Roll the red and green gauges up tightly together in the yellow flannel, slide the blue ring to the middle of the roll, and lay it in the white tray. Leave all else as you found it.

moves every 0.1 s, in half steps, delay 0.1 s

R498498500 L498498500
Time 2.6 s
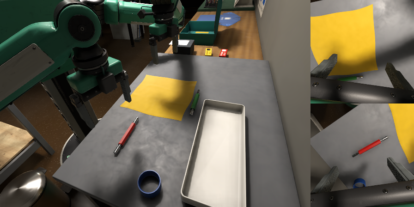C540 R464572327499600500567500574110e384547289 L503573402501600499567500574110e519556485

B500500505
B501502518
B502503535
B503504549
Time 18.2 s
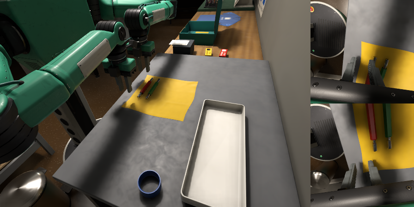C540 R463593381499600500592501460027e425546296 L477594418500600500592500461028e511548504

R495536493497500493500 L495536493499500496500
R495542493 L495544493499500496500
R497542495498500498500 L497542495499500496500
R498534500 L498534500
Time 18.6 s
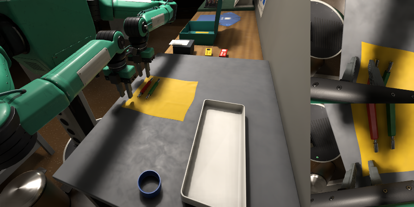C540 R462601379502600499592497460027e423549295 L477602416502600499592497461028e510551503

R498524502 L498524502
R500510502
R498506502 L498508502
hold
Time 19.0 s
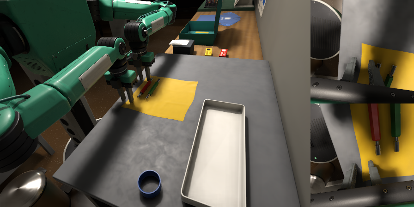C540 R462605379503600498592497460026e422552295 L477605416503600498592496461027e510554503

hold
R502506500500500500494 L502506500500500500492
R506504499500500498485 L507506497500500500484
R511504496500500498500 L511504496
R509504495500500500494e499492496 L509504497500500500494
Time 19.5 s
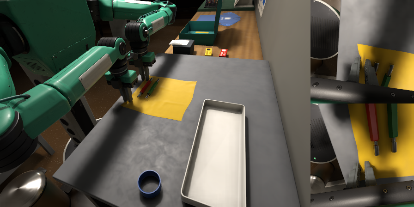C540 R463605379503600498592496461012e422552295 L478605416503600498592496460011e510554503

R507504497500500500494e500492498 L506504499500500500494
R502504498e500504502 L504504501
Re498506500 L502502500
hold
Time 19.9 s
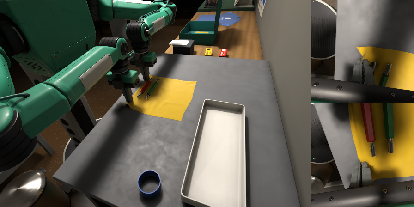C540 R464605378504600499592496461002e422551295 L479605415503600498592496460002e510553503

hold
R502490498503500507500 L502488500503500505500
R507478495504500513500 L507476497506500511500
R513470492508500517500 L515468492509500518500
R520468491509500522500 L522466491511500522500
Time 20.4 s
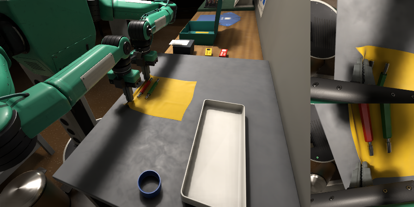C540 R465603378499600500592501460002e423550295 L480603415499600500592501460002e510552502

R528474488511500524500 L528472486510500526500
R535484485512500526500 L535484485510500526500
R535498483512500526500 L537496483510500526500
R533506485511498524500 L535504483511500524500
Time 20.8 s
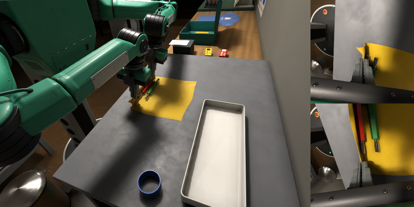C540 R473597375478597510589524461002e426549297 L488598412478597509589524462002e511551498

R528510486507500521500 L528508486509500520500
R520508491506500515515 L522508491506500515515
R509504495503500509500 L511504496503500509500
R502500498502500502500
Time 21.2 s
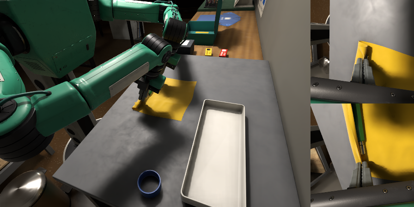C540 R478599372465592515585538463004e429551300 L494600409465592515585538463011e511553494

hold
R500498500498500498500 L500498500
R517494492497500493500 L517494492497500493500
R537486485494500487505 L535486483496500487504e504480486
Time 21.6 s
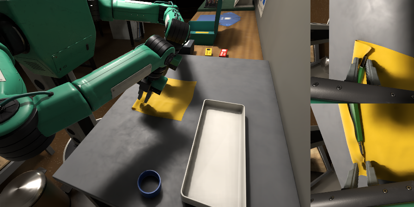C540 R479599372465592515585538464017e429551301 L495600409465592515585538463017e511553493

R552474477491500482500 L550474477493500481500e506466487
R563466473489500478504 L561466473489500478506
R578474467490500474500 L577474469487500476500
R590490463490500474500 L590488463488500474500
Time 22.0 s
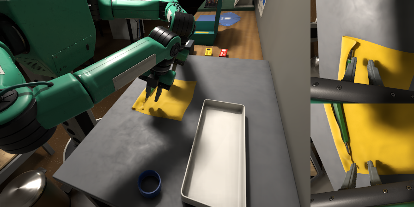C540 R490594367476597510589526462025e431546302 L505595404476597510589526462025e512547491

R592498465489500476500 L590498463489498476500
R584502468491500478503 L582500468491498478503
R567500474492500483500 L566500476492500483500
R551498481494500487500 L549500481494500485500e500488484
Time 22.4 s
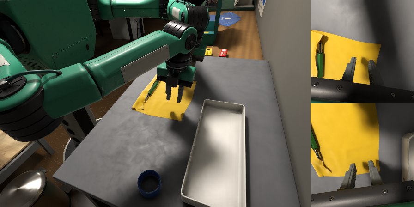C540 R512593359495600502592506461028e437543306 L527594396495600502592506461028e512544486

R528498490495500491500 L526500490495500491500e500494490
R507500497
hold
hold
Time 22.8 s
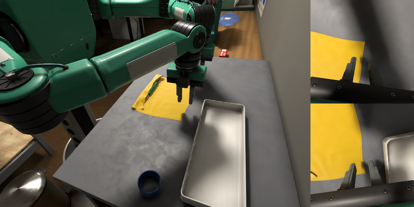C540 R517593357499600500592500461028e438541307 L532594394500600500592500461028e512543485

hold
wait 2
R499498504
hold
R498498502
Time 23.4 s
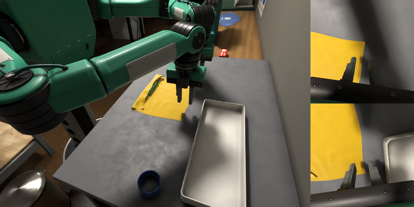C540 R517593357500600500592500461028e438542307 L532594394500600500592500461028e512543485

hold
hold
R492516499502500502500 L494516497502500502500
R486534498503500505500 L491534495501500504500
R488544496 L491544495501500504500
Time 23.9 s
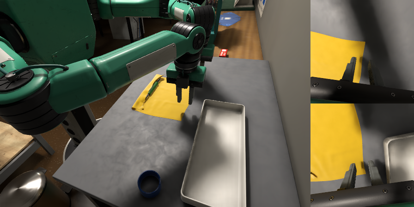C540 R516596357498600500592502461028e437544307 L531597394498600501592502461028e512545484

R492542499502500502500 L492542497502500502500
R494534501 L494534501
R498522502 L498522502
R498510500 L500510502
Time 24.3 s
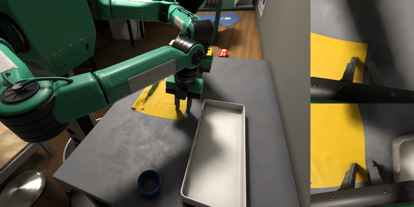C540 R515604357497600502592504461028e436547307 L530605393497600501592504461028e511549483

hold
L500502500
hold
R498508502500500502492 L498502502500500500492
R493508503 L495502503
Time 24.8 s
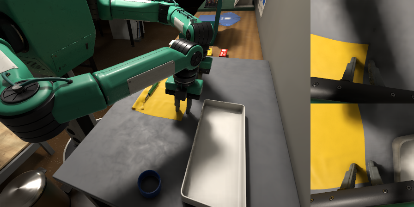C540 R515604357498600501592503461027e437547307 L530606393497600501592503461028e511549483

R489506504502500502492 L491502505500500500492
R487504506 L487504506
R487502504500500500494 L489504506500500500494
R490502502500500500494 L491504505500500502494
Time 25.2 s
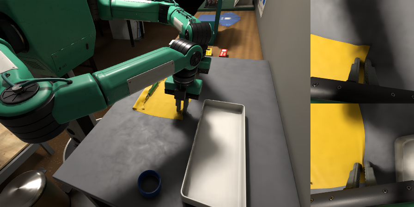C540 R514604357497600501592504461012e436547307 L529606394497600501592503461012e511550484

R494502501500500500495
L496502501
R498500500
hold
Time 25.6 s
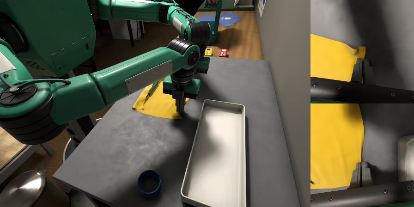C540 R513604358497600501592503461002e436547306 L528606394497600501592503461003e511550485

hold
hold
R490484502 L491486505500500498500
R483466508498500498500 L483468508
R474452512 L472452512498500498495e506474515
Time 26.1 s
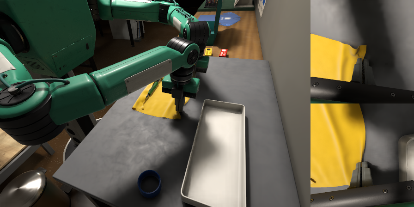C540 R512601358497600501592503461002e435546305 L527603395497600501592503461002e511549486

R461448516498500498500 L463448519498500498500
R448446523 L450446525500500498500
R435448527e483472481 L435448529
R424458533502500502500 L424458535502500502500
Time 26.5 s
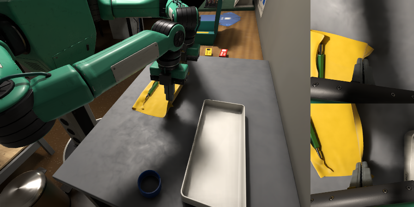C540 R503591362499600500592501461002e432543302 L518593399499600500592501461001e512544490

R415466538501500504500 L415466538503500505500
R411476539503500507500 L411478539503500507500
R409488541503500507500 L411488541503500507500
R407502541503500509500 L411502543505500507500
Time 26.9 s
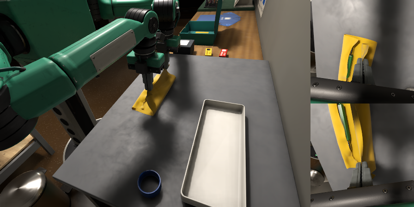C540 R484585370496600502592504461002e428539297 L499587407496600501592504461001e512542497

R409512541503500509500 L409514541505500509500e498512516
R411522539505500509500 L411524539505500509500
R413530538505500509500 L413530540505500509500
R422536535503500509500 L422536535505500507500
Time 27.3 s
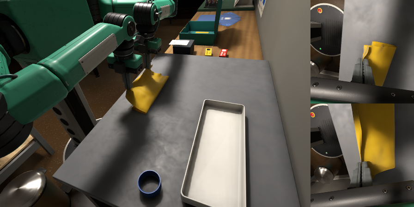C540 R465588378491599504592510461002e424542295 L480590415490599504592510461001e511545501

R430536532503500509500 L433538530503500507500
R444534526503500507500 L446536526503500507500
R455532519503502505500 L454534521503500507500
R465526515 L465528515
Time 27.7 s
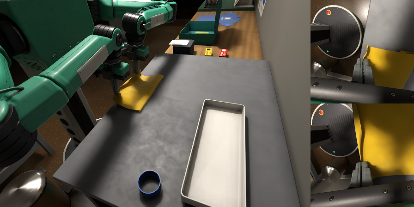C540 R451596384486599506591516461002e423549295 L466598421486599506591515461001e510551502

R474520512502500502516 L476522511502500502517
R487510506 L487510506
hold
R498500502
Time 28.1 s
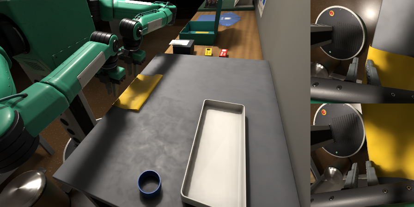C540 R447600386484599507590517461018e422552295 L462602423484599507591517461018e510555503

R498496500500500500508 L498496500500500500506
R503476496 L500482500
R512458488498500500504 L505468495500500500509
R529456468496500497500e492460487 L515462482498500498500
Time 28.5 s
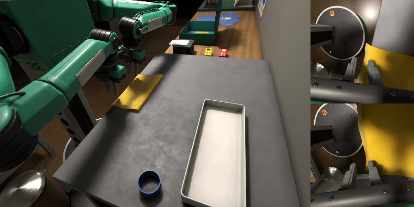C540 R447597385484599507590517461030e422551295 L462600423484598507591517461033e510554502

R544464448497500493500e477462478 L525464469497500493508
R557474432495500491500e467480475 L535476455497500491500
R564484423496500489500e465488477 L543486442496500489508
R566488421496500489500e470486481 L546494438494500489500
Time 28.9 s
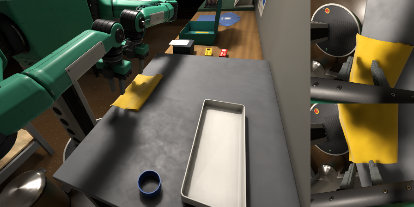C540 R458590373489599504591512461030e418544291 L469593415489599505591512461049e511549497

R564488421496500489500e476486486 L545496440494500489505
R559486428495500491500 L540496447495500491500
R554488435495500491500 L533496454495500491504
R546490446495500491500 L528496464495500491500
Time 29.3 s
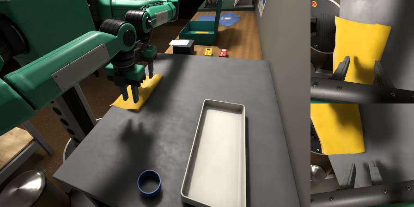C540 R473587356496600502592504460030e412541287 L479593402496600502592504461058e512547489

R535492459497500493500 L521496471497500493500
R517496478 L513498484
hold
R499498504498500500500
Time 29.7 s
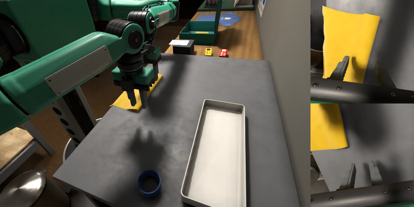C540 R479586348500600501592501460030e410540286 L483593396500600500592500461058e512546484

hold
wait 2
R498498502
L497498504
hold
